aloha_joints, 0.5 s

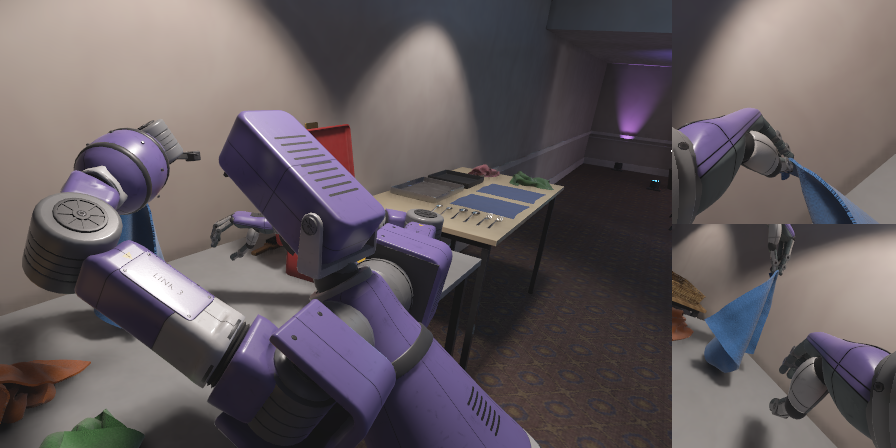R joints 134 91 -94 120 81 -21 12, 559 -291 153, 51 26 -82, 75 33 57, 40, tips 15 19 124, 21 74 126, 4 75 126, -13 75 121. L joints 154 17 -87 84 56 -58 62, 665 -85 354, 54 -21 -82, -76 30 -57, 0, tips 15 -39 125, 22 -53 126, 4 -50 127, -12 -47 122. Torso joints 251. Base. Camera -120 612 604, 37 -87 -31, -91 -42 9
[2.687, 0.293, -1.526, 1.470, 0.977, -1.004, 1.077, 0.00, 0.015, -0.039, 0.125, 0.022, -0.053, 0.126, 0.004, -0.050, 0.127, -0.012, -0.047, 0.122, 2.338, 1.584, -1.646, 2.093, 1.409, -0.361, 0.217, 0.42, 0.015, 0.019, 0.124, 0.021, 0.074, 0.126, 0.004, 0.075, 0.126, -0.013, 0.075, 0.121, 0.251, 0.000, 0.000, 0.000]

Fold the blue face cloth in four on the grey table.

[2.648, 0.396, -1.472, 1.525, 1.115, -0.862, 0.866, 0.00, 0.023, -0.087, 0.095, 0.019, -0.025, 0.110, 0.006, -0.033, 0.116, -0.012, -0.047, 0.122, 2.323, 1.602, -1.640, 2.106, 1.430, -0.363, 0.366, 0.42, 0.015, 0.019, 0.124, 0.021, 0.074, 0.126, 0.004, 0.074, 0.126, -0.013, 0.074, 0.121, 0.251, 0.000, 0.000, 0.000]
